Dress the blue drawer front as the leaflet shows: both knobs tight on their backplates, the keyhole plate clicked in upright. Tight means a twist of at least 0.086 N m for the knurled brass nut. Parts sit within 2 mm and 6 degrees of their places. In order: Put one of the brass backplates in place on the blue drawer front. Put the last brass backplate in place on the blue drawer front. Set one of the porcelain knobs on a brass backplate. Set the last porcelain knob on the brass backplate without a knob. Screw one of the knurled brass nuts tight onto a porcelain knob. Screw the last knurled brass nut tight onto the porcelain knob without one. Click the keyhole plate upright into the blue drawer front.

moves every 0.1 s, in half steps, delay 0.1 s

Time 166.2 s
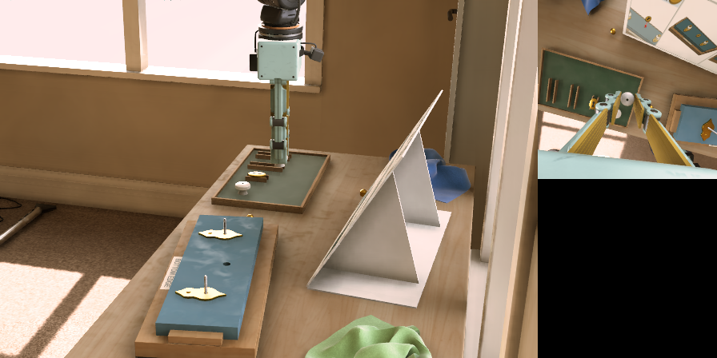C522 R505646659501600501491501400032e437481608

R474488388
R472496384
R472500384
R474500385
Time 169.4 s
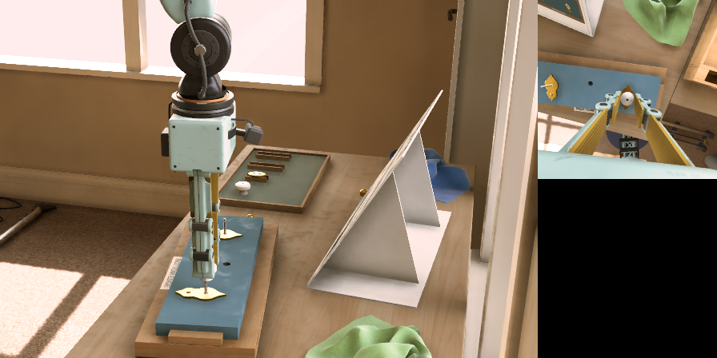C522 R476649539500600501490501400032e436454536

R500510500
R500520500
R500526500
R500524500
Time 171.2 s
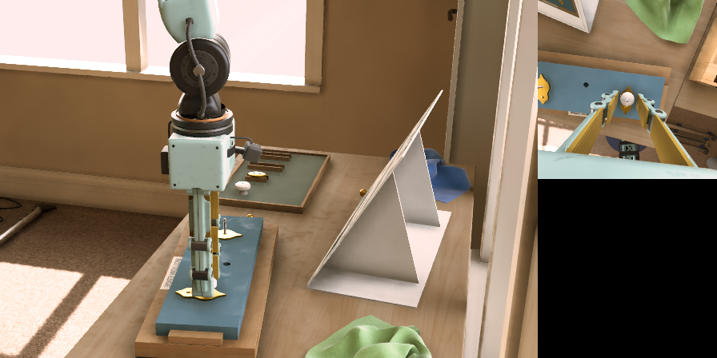C522 R476657539500600501490501400047e442459537

R501444523
R503438547
R505452580
R507476603
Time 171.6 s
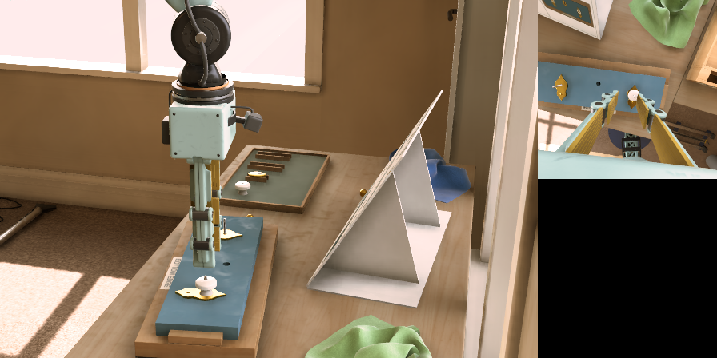C522 R476645546501600500490501400047e433452539

R508494616
R507498618
R508500616
R508502619
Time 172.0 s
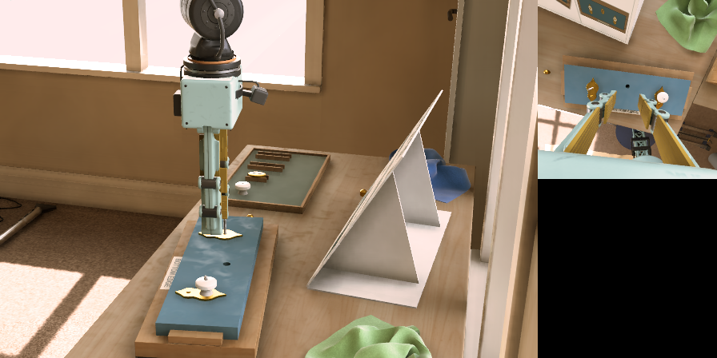C522 R478643570500600499490499400056e429451555

R508502619
R507502618
R508502619
R507502618
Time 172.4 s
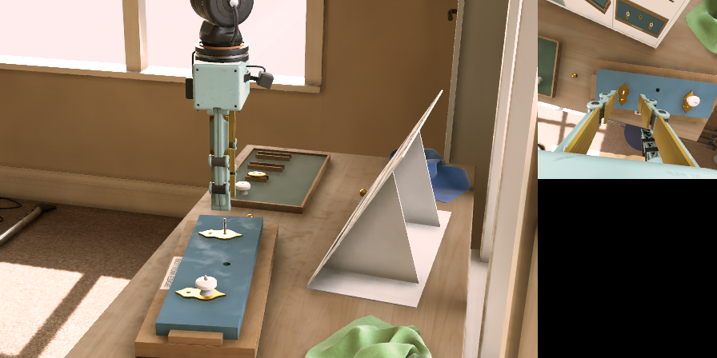C522 R480643594500600498490498400056e428454570

R508502619
R507502618
R505502620
R507502618
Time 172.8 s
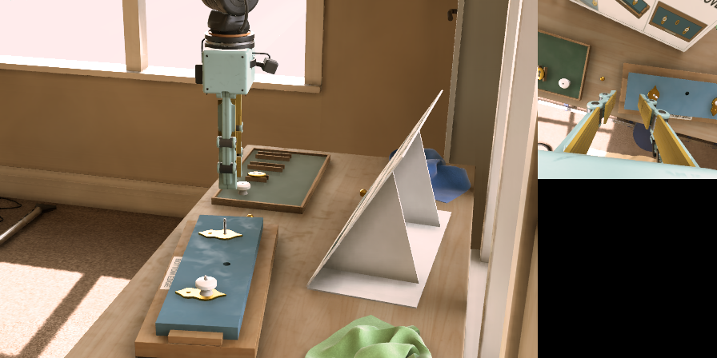C522 R482643619500600498490498400056e427459585

R507502618
R508504619
R508504619
R509506617
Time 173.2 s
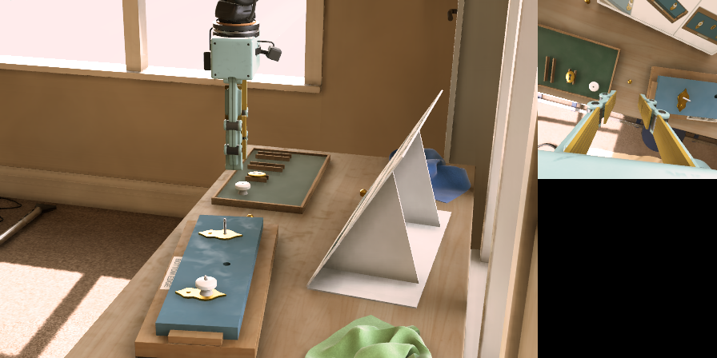C522 R484643644500600499490499400056e426465598

R507518613
R506534605
R505562572
R503578537
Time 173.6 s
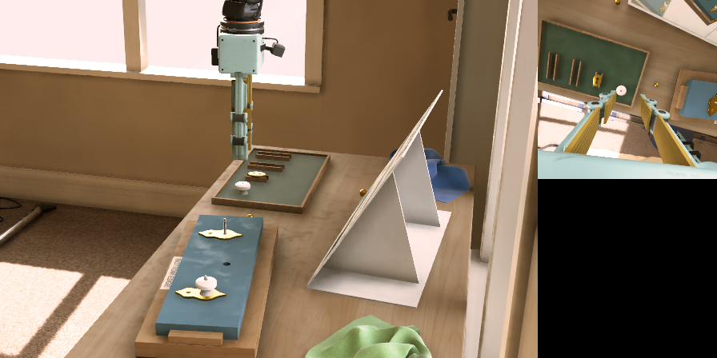C522 R486648667499600498490498400056e427475612

R502570511
R500548503
R498524499
hold
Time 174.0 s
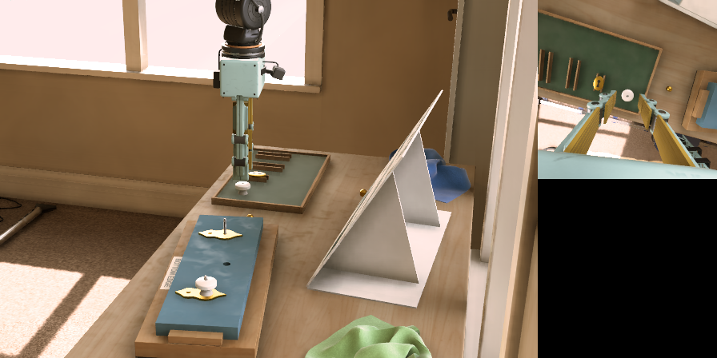C522 R486660670500600500490499400056e431484619

hold
hold
R500508500
R500514500
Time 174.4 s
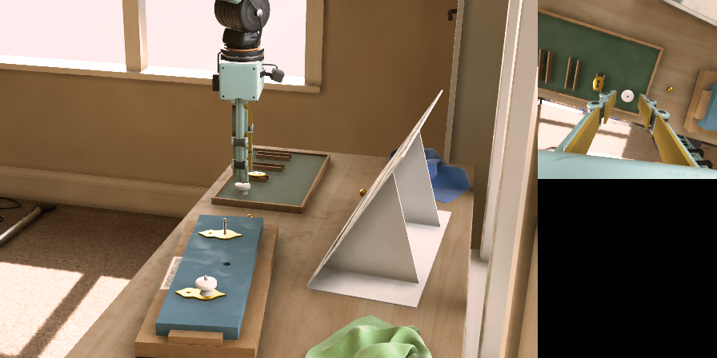C522 R486661670500600500490500400056e432484619

R501522498
R501526498
R501524498
R500518500
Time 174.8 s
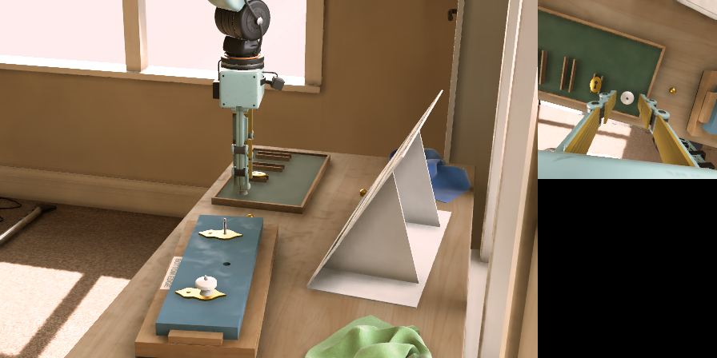C522 R486665669500600501490501400056e433487620

R500508500
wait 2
R500500500500500500460
R500500500500500500460
R500500500500500500460
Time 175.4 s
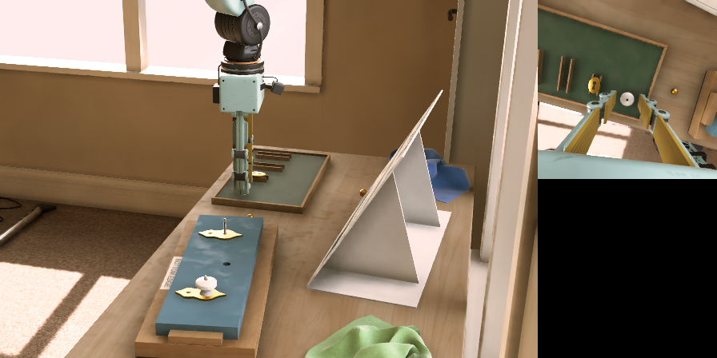C522 R486667669500600500490500400056e434488621

hold
R500500500500500500460
R500500500500500500467
hold
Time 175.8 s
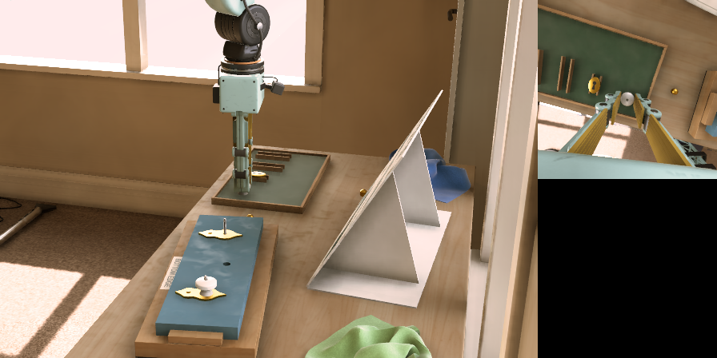C522 R486667669500600500490500400033e434488620

hold
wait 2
R500484500
R500466500
R500456500
